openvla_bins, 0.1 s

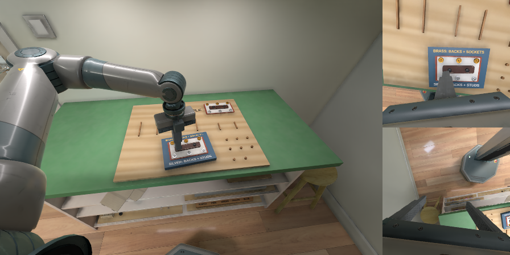R 544 89 225, 0 72 70, -98 -15 15, 128. L -53 73 601, 0 72 70, 92 -27 28, 0. Base. Head 12 44. Camera 541, 0 -71 -70

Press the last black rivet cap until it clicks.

128 128 128 128 128 128 255 128 130 131 128 128 128 0 128 128 128 128 128
